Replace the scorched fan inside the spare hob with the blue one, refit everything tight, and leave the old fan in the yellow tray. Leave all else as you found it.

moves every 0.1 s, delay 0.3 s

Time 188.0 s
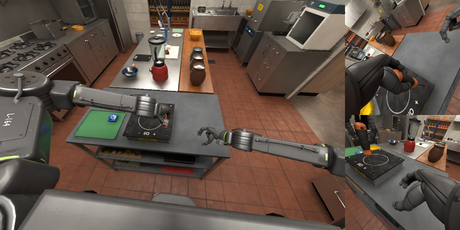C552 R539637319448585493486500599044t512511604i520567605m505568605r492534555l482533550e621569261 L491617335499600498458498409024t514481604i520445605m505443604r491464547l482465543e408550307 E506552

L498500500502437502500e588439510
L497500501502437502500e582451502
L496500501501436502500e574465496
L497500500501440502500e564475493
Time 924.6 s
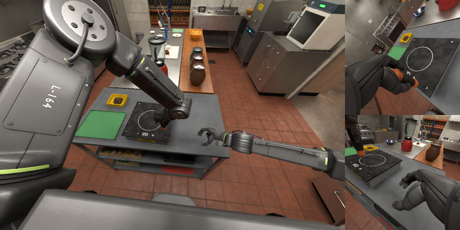C552 R539638318448585495491500600044t513511605i520568605m506568605r492534555l482533550e621571259 L489617333500600500582500443025t511481604i519444605m505443605r491464547l482465543e458519310 E506552

L499501499501562499500e432519499
L499501498501563499500e424529495
L499500497501563499500e420536489
L498500498501563499500e425538484
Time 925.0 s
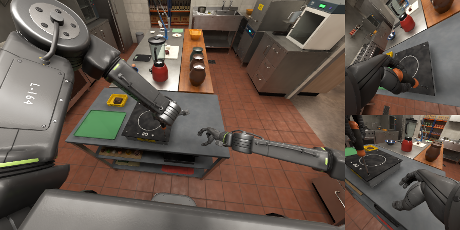C552 R539638318448585495491500600044t513511605i520568605m506568605r492534555l482533550e621571259 L489617333500600499535499406025t513481604i519444605m505443605r491464547l482465543e443521312 E506552

L497500499501562499500e435533480
L497501500501561499500e453523482
L498500500501552499500e472511487
L499500500501542498500
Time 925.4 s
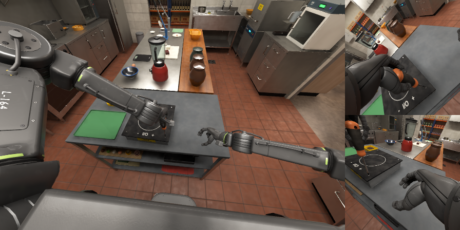C552 R539638318448585495491500600044t513511605i520568605m506568605r492534555l482533550e621571259 L490617333500600498467498406025t513481604i519444605m505443605r491464547l482465543e420530309 E506552

L500501500501534498500
L500501499500531498500e524468503
L500500502501528499500
L500500503501526499500m500508498e504503503
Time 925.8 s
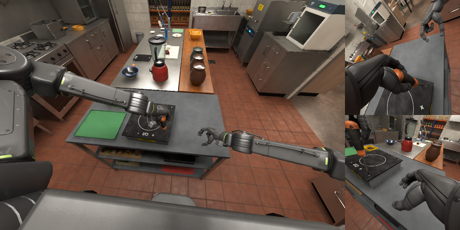C552 R539638318448585495491500600044t513511605i520568605m506568605r492534555l482533550e622571259 L489617333499600499419498441025t513482604i519444605m505443605r491464547l482465543e409534305 E506552

L500500504502525499500
L499500501500526499500
L498500499500527499500
L498500498499535499500
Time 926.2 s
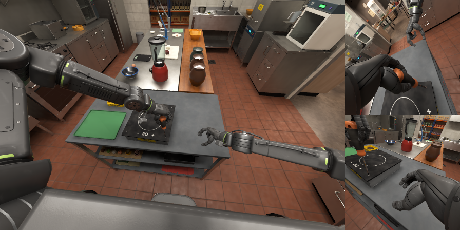C552 R539638319448585495491500600044t513511605i520568605m506568605r492534555l482533550e621570259 L489617333499600500405499470025t513482604i519444605m505443605r491464547l482465543e413527306 E506552

L499500498499545499500e505540509
L499500498499551499500
L500500498499549499500
L500500498499537499500
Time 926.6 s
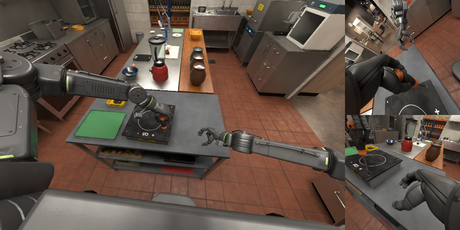C552 R539638318448585495491500600044t513511605i520568605m506568605r492534555l482533550e622570259 L490617333499600500400499500025t513481604i519444605m505443605r491464547l482465543e408540306 E506551

hold
hold
hold
hold
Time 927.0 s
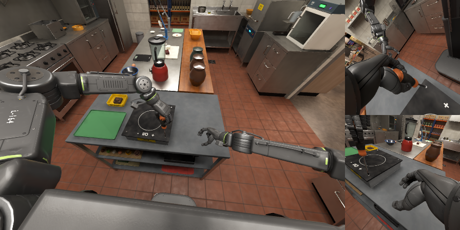C552 R539638318448585495491500600044t513511605i520568605m506568605r492534555l482533550e621570259 L489617333499600500413500549025t513481604i519444605m505443605r491464547l482465543e412549309 E506552

L500500499
Lt501480494i500509497m499509497
L500497499500499500500
L500493499500497500500
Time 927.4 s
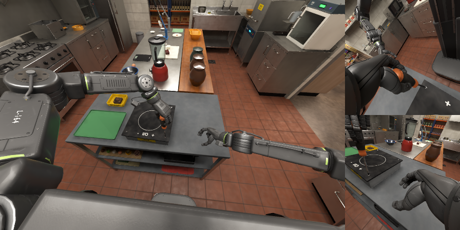C552 R539638318448585495491500600044t513511605i520568605m506568605r492534555l482533550e621570259 L489617333500600500417500556025t513481604i519444605m505443605r491464547l482465543e413550310 E506552

L499492499500488499500e493492496
L499494499500477500500
L499497498501460500500
L499498498501446500500e483468486
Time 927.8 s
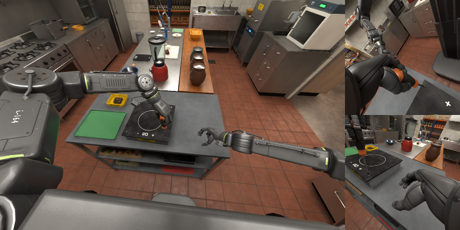C552 R539638318448585495491500600044t513511605i520568605m506568605r492534555l482533550e621570258 L489616333500600499416500554025t513481604i521444605m504442606r491464547l482465543e413549309 E506551

L500498498500447499500
L500497498500457498500
L501498498500468498500
L501498498500474499500
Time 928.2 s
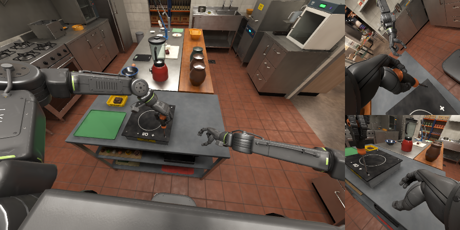C552 R539637318448585495491500600044t513511605i520568605m506568605r492534555l482533550e621570258 L489616333498600500401498513025t513481604i521444605m504442606r491464547l482465543e408544306 E506552

L500499498500477500500e528457501
L499499497499478500500e517474500
L500499495498474500500
L500500496499459500500
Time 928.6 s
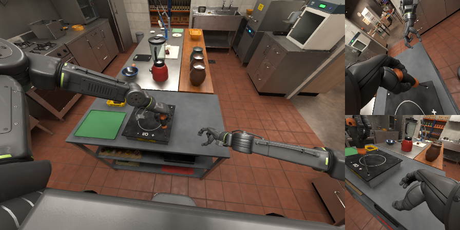C552 R539638318448585495491500600044t513511605i520568605m506568605r492534555l482533550e621570259 L490616333500600500403500476025t513481604i521444605m504442606r491464547l482465543e410530305 E506552

L499499500501443500500
L498497504503431499500
L499495505504426498500e519531517
L501495503504424499500e544512525
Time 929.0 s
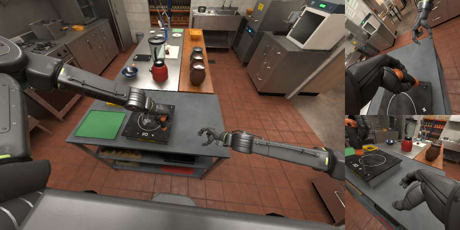C552 R539638318448585495491500600044t513511605i520568605m506568605r492534555l482533550e621570259 L489616331498600497416496446025t513481604i521444605m504442606r491464547l482465543e410529304 E506551

L503497501503425500500e565488527
L502498499502425501500e583465523
L500498499502425501500e593451513
L499497499502425502500e593451503
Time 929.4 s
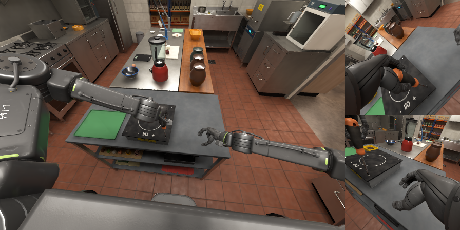C552 R539638318448585495491500600044t513511605i520568605m506568605r492534555l482533550e622571259 L489616333500600498481498402025t513481604i521444605m504442606r491464547l482465543e413541309 E506552

L498497499502428502500e582463496
L499496499501438502500e563476493
L499497499501453501500e544487494
L499498499500471501500
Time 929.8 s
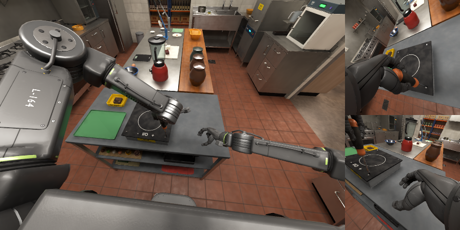C552 R539638318448585495491500600044t513511605i520568605m506568605r492534555l482533550e621570258 L489616333501600499559498419025t513481604i521444605m504442606r491464547l482465543e438529314 E506551

Lt501481495m501510496
hold
hold
hold
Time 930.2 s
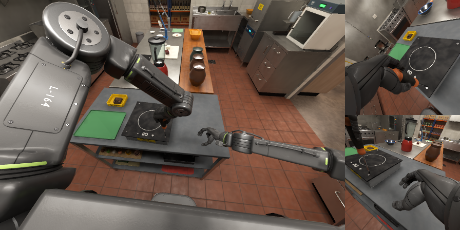C552 R539638318448585495491500600044t513511605i520568605m506568605r492534555l482533550e621571259 L489616333500600500590500457025t513481604i521444605m504442606r491464547l482465543e454523312 E506551

L500499495e504497498
L499500493500500499500e506495497
L499501493e508493496
L499501495e508494496
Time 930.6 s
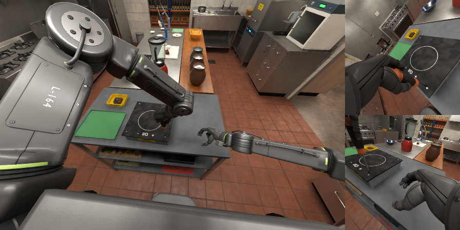C552 R539638318448585495491500600044t513511605i520568605m506568605r492534555l482533550e621571259 L489616333500600500591500459025t513481604i521444605m506442605r491464547l482465543e456523312 E506551

L499503497e507498498
L498504498
L498504499500504500500t502480495i498509498
L499503499500510500500
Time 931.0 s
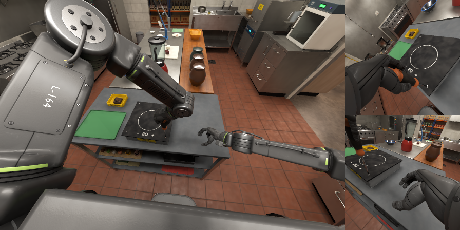C552 R539638318448585495491500600044t513511605i520568605m506568605r492534555l482533550e621570259 L490616331500600500591500459025t513481604i521444605m506442605r491464547l482465543e458521311 E506551

L499502500500521500500
L498501502500532500500e488496500
L498501503500544500500e477496501
L498501504500553500500e459505505
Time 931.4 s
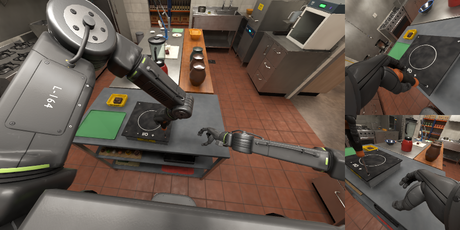C552 R539638318448585495491500600044t513511605i520568605m506568605r492534555l482533550e621570258 L490617331500600500589500454025t513481604i520444605m506442605r491464547l482465543e459520311 E506551

L498501503500559500500e444513506
L499501501500561499500e436516503
L499501499500562499500t503480494e428524500
L499500498500562499500e422531494
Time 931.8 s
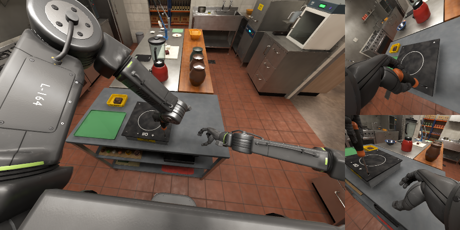C552 R539638318448585495491500600044t513511605i520568605m506568605r492534555l482533550e621571259 L489618333500600499557500418025t513481605i520444605m506443605r491464547l482465543e452519311 E506551

L499500498501562499500e421538489
L498500499501562499500e426538483
L497500499501563499500e438534480
L497501500501562499500e453524481
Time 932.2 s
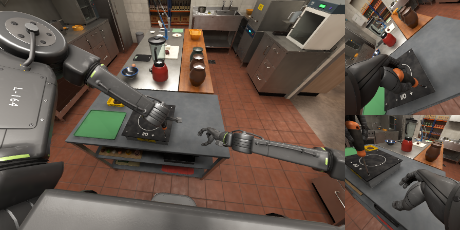C552 R539638318448585495491500600044t513511605i520568605m506568605r492534555l482533550e621570259 L490617333500600498493498400025t514481604i520444605m506443605r491464547l482465543e431525312 E506551

L498500500501555498500e471512486
L499501500501548498500
L499500501501542498500e510480500
L500500502501538498500t500480494e509488502
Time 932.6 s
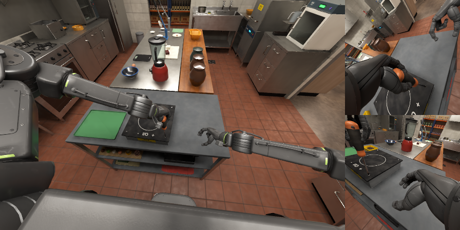C552 R539638318448585495491500600044t513511605i520568605m506568605r492534555l482533550e621571259 L490618332498600498431497428025t515481604i520444605m506443605r491464547l482465543e411535307 E506551

L500500504501535498500
L500500503501535499500
L499500500500538499500
L498500498499546499500
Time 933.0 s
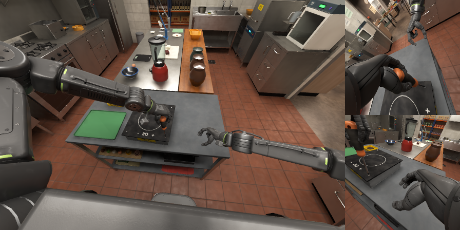C552 R539638319448585495491500600044t513511605i520568605m506568605r492534555l482533550e621570259 L489618333498600499406498467025t515481604i520444605m506443605r491464547l482465543e409532305 E506551

L499500498499552498500
L500500498499552498500
L501500498499545498500e523522515
L501500498499530499500
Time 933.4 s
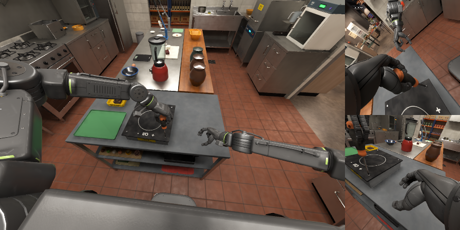C552 R539638318448585495491500600044t513511605i520568605m506568605r492534555l482533550e622570259 L489617333498600501401498510025t514481604i520444605m506443605r491464547l482465543e407542306 E506551

L500500498499516499500
hold
Lt499480494m499509497
hold
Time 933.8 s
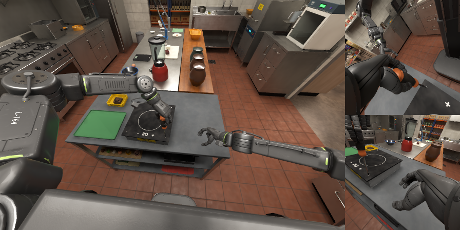C552 R539638318448585495491500600044t513511605i520568605m506568605r492534555l482533550e621570258 L489617333499600500415499553025t514481604i520444605m506443605r491464547l482465543e412551309 E506551

hold
hold
L500496499500499500500
L500492499500495500500
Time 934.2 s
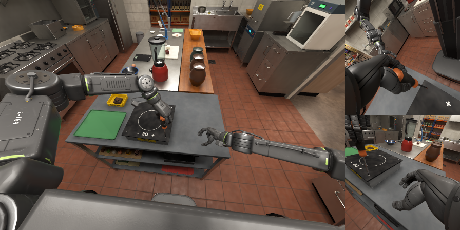C552 R539638318448585495491500600044t513511605i520568605m506568605r492534555l482533550e621570259 L490617333500600500417500556025t513481604i520444605m505442605r491464547l482465543e413551310 E506552

L500492499500486500500
L499494498500474500500e486490492
L499497498500457500500t502481495m500510497e480479487
L499499498501444501500
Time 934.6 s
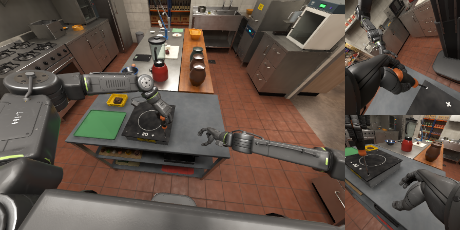C552 R539638318448585495491500600044t513511605i520568605m506568605r492534555l482533550e621570258 L490616333500600500415500553025t512481604i520444605m505442606r491464547l482465543e412551309 E506552

L500499498501443500500
L500497498500448498500
L501497496499455497500e505467496
L501498495499455498500e494500496
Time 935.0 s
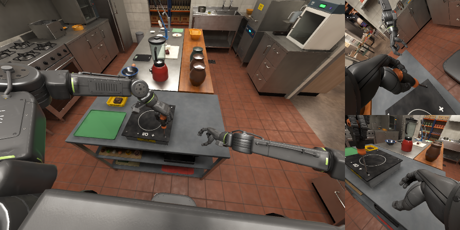C552 R539638318448585495491500600044t513511605i520568605m506568605r492534555l482533550e621570258 L489616333497600500400497509025t512481604i520444605m505442606r491464547l482465543e407545306 E506552

L501499496499447499500e485535497
L500498499501437499500e491545502
L500496503503429498500
L500495503504425498500t503481495e529520520
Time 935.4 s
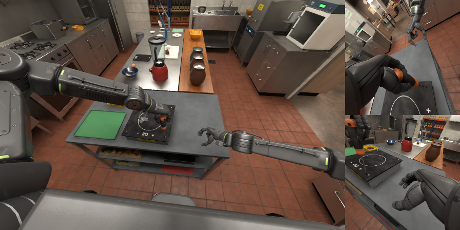C552 R539638318448585495491500600044t513511605i520568605m506568605r492534555l482533550e621570259 L489616332498600498409497458025t512481604i520444605m505442606r491464547l482465543e407534304 E506551

L502496502503424499500e551496528
L503497500502425500500e574467530
L502498500502425501500e592444524
L499497500502425502500e601436512
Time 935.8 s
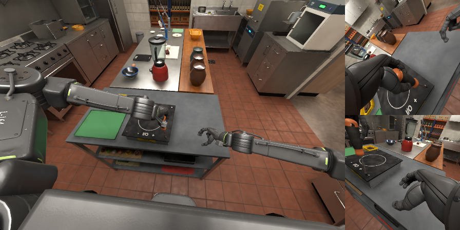C552 R539638318448585495491500600044t513511605i520568605m506568605r492534555l482533550e622570259 L490616332500600497463497407025t513481604i520444605m505442606r491464547l482465543e408546306 E506551

L497497500502424503500e595446502
L497496500502428503500e581461495
L498496499502439502500e561477493
L499497499501454502500e542487494
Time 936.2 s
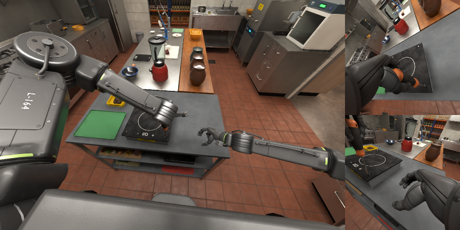C552 R539638318448585495491500600044t513511605i520568605m506568605r492534555l482533550e621570258 L490616332502600497542497409025t513481604i520444605m505442606r491464547l482465543e432533314 E506551

L499498499500472501500
L499498499
hold
hold
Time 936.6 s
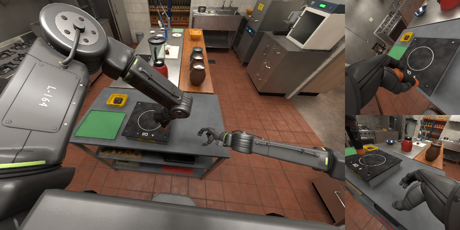C552 R539638318448585495491500600044t513511605i520568605m506568605r492534555l482533550e621570259 L489616332501600500588500453025t513481604i520444605m505442606r491464547l482465543e453523313 E506552

hold
Le504497498
L498500499
L498503499e509496497
L498505499501501500500e510497497
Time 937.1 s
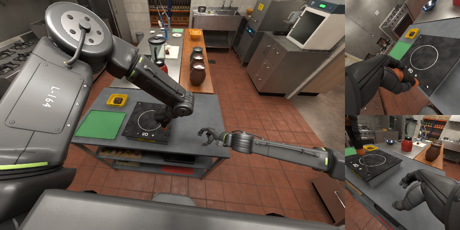C552 R539638318448585495491500600044t513511605i520568605m506568605r492534555l482533550e621570259 L490616332500600500592500460025t513481604i520444605m505442606r491464547l482465543e456523312 E506551

L499505499501505500500e508497498
L498504499500511500500e503499499
L498503500500521500500e496497499
L497503501500532500500
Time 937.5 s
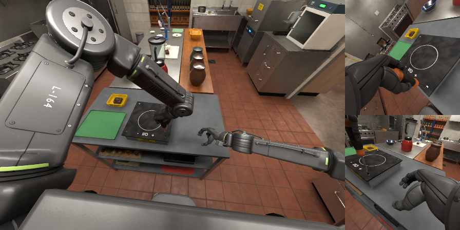C552 R539638318448585495491500600044t513511605i520568605m506568605r492534555l482533550e621570259 L490616332500600500591500459025t513481604i520444605m505442606r491464547l482465543e458521311 E506551

L498503502500544500500e478497501
L498503501499554500500e459506505
L498503500500559500500e444514507
L498503499500562500500e436518504
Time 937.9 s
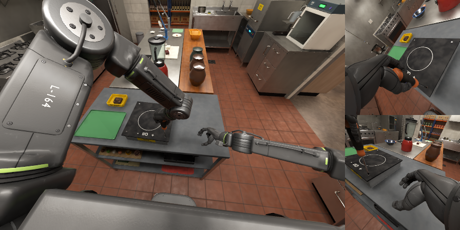C552 R539638319448585495491500600044t513511605i520568605m506568605r492534555l482533550e621570259 L489617333500600500582500443025t513481604i520444605m505442606r491464547l482465543e457519311 E506552

L499503498500562499500e429525500
L499503498500563499500e422533495
L499502498501563499500e421539489
L498502499501563499500e425539483
